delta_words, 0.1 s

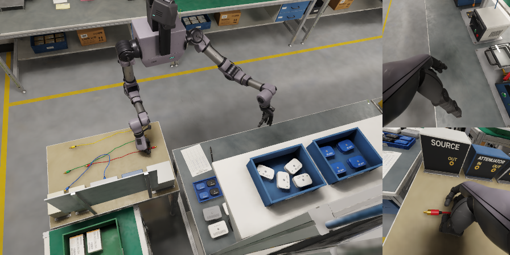R -151 1549 752, 38 91 15, 2 16 -99, 11, tips 15 28 109, 22 64 110, 5 44 74, -11 40 66, -27 38 60. L 610 1336 857, -16 83 -53, -80 -42 -43, 96, tips 15 12 123, 26 -106 124, 5 -106 125, -16 -106 122, -40 -102 103. Base. Camera 1561, 8 85 52, 100 -9 0

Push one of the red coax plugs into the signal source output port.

R right 7 down 12 away 2 tipaway 0 open 1t500499500i500500500m500500500r500500499l500500499 L right 0t500500500i500500500m500500500r500500500l500500500
